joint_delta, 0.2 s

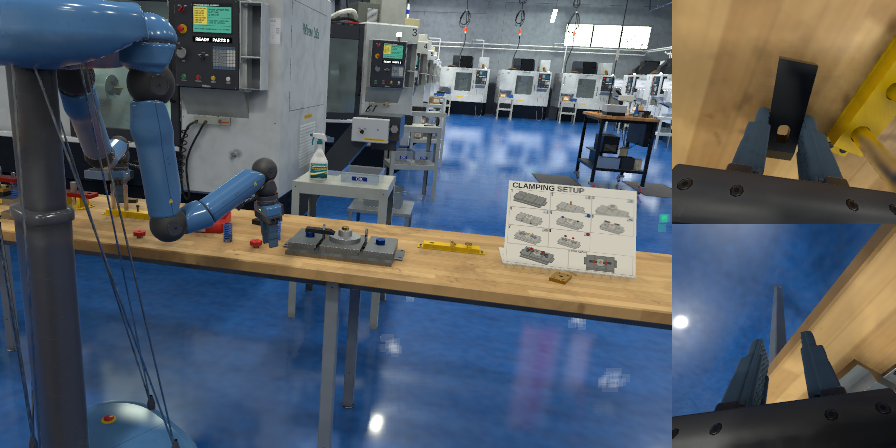R joints 10 -1 120 0 -113 6, 427 -277 91, 11 -2 -99, 28 96 1, 34. L joints 51 36 59 1 -97 84, 429 647 46, -1 -4 -100, -71 -71 4, 30. Torso joints 746. Base. Camera -652 -1473 600, 73 63 -27, 66 -75 5

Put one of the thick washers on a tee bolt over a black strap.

R496574434498496699500 L484495539505455528489 B500500500
